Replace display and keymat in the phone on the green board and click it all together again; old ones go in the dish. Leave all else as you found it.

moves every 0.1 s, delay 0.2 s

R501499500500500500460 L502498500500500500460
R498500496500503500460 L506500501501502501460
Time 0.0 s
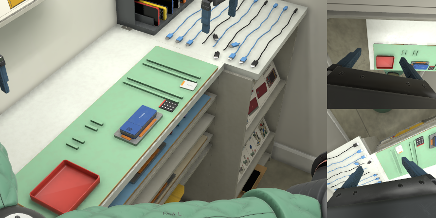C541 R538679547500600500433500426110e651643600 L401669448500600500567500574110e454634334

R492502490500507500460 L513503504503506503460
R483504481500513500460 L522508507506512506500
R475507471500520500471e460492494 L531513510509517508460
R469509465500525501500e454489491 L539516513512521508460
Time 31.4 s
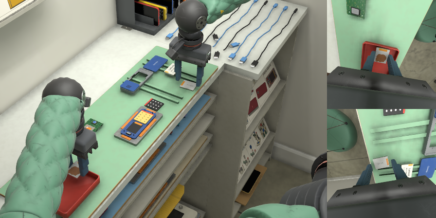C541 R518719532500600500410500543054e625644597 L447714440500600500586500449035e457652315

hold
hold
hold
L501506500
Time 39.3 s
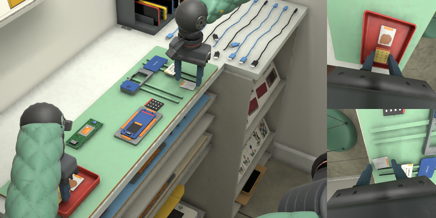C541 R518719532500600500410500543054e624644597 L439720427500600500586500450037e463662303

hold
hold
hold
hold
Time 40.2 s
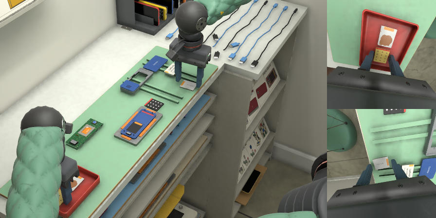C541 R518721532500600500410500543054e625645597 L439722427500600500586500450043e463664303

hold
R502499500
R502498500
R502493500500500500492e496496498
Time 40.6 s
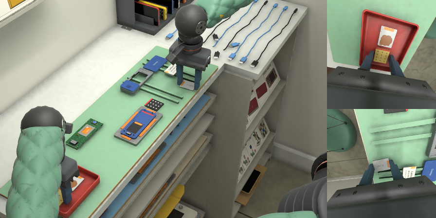C541 R518723532500600500410500543043e624646597 L439722427500600500586500450043e463664303

R501488500
R499487496
R497491493
R495499491
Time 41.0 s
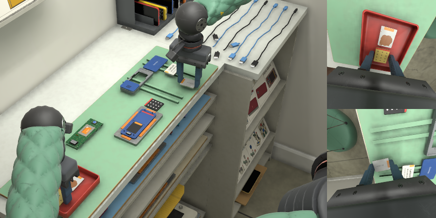C541 R518720532500600500410500543043e624644597 L439722427500600500586500450043e463664303

R496505491
R498509494
R500508498500500500510
R501505500500500500505
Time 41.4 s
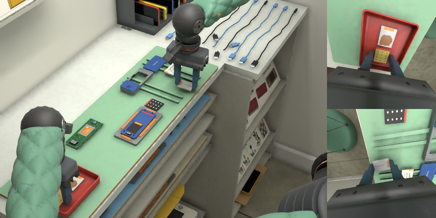C541 R516720528500600500410500543043e621643596 L439722427500600500586500450043e463664303

hold
hold
hold
L501499500
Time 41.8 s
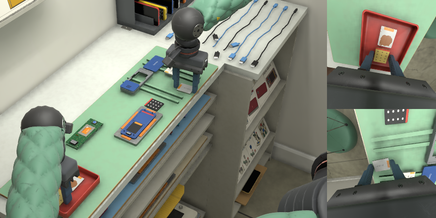C541 R516723528500600500410500543048e620644596 L439722427500600500586500450043e463664303

hold
R502495500
R502491500
R501488500
R501488500500497500497
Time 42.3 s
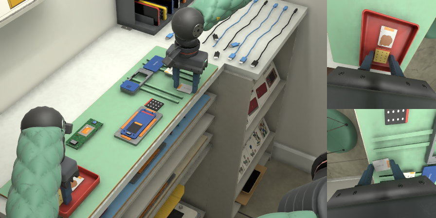C541 R516722528500600500410500543048e620644596 L439722427500600500586500450043e463664303

R501492500500482500500e496501499
R501496501500466500500e497506501
R501498500500459500500e496510502
R501499500500458501500
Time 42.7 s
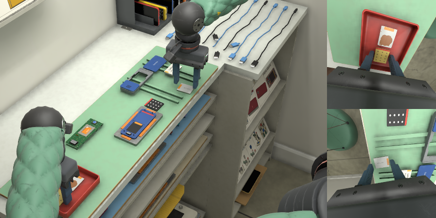C541 R516718528500600500405500533045e620643596 L439722427500600500586500450043e463664303

R501499500500457500500e496511502
R501499500500457500500
R501498499500456500500e496509501
R502499500500456500500
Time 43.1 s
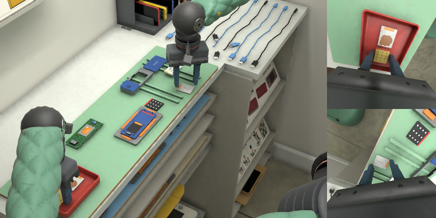C541 R516718528500600500404500473045e621646597 L439722427500600500586500450043e463664303

R501499500500457500500
R501499500500460500500e496508501
R501499500500475500500
R501499500500490500500
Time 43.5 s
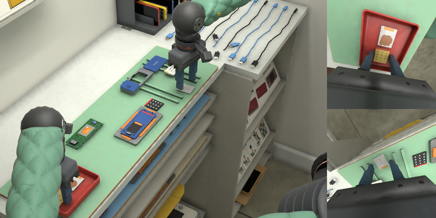C541 R516718528500600500439500421045e620650598 L439722427500600500586500450043e463664303

R501499500
hold
R502499500
R502504500
R501510500
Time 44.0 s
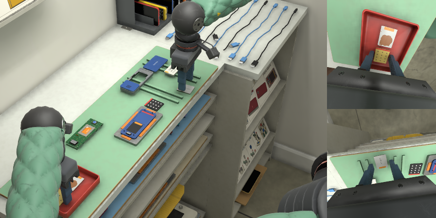C541 R515718528500600500458500409045e620650598 L439722427500600500586500450043e463664303

R501511500499500499500
R501508500
hold
hold
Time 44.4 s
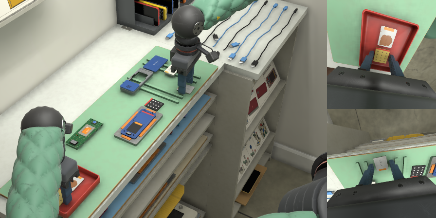C541 R516722528501600499458500409045e620653598 L439722427500600500586500450043e463664303

R501498500500501500482
R501499500
hold
hold
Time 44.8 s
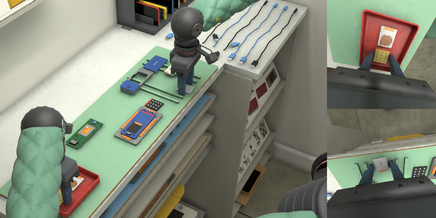C541 R516723528501600499457500410045e620653598 L439722427500600500586500450043e463664303

hold
R502499500
R502500500
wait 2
R501491500 L501488500
R500481499500501500500 L501479500
R495475492500508501500 L502476500
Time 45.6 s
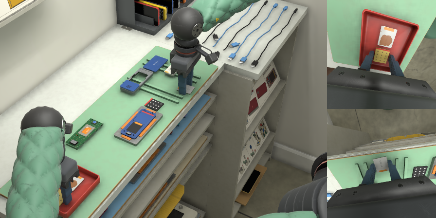C541 R516723528501600499457500410035e620653598 L439722427500600500586500450043e463664303

R489478484500517501500e479485490 L502481500
R480486473500528500500e465485485 L501488500
R473494465500536500500e456487481
R469498460500542500500e451489478
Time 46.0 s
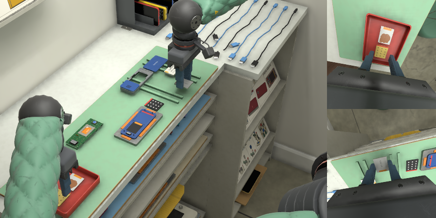C541 R513715525501600499446499416035e617648596 L439714427500600500586500450043e463663303

R469498459500544501500e451488475 L501498500
R470498460501543501500e452488473
R470498459500543501500e453488470
R469498459500544501500
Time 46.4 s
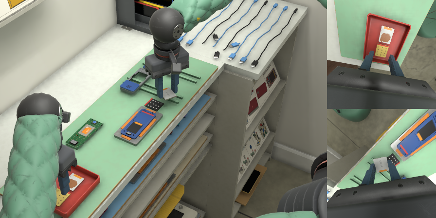C541 R500714509501600499409500459035e598641587 L439713427500600500586500450043e463662303

R470499460500543501500
R473502464500539501500
R477505470500533500500
R487507482500520500500
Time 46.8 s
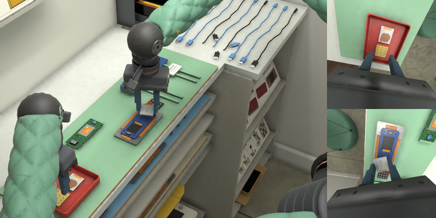C541 R487714492500600500402500520035e580635574 L439713427500600500586500450043e463662303

R495507491e486503490
R500505498500502501500
hold
hold
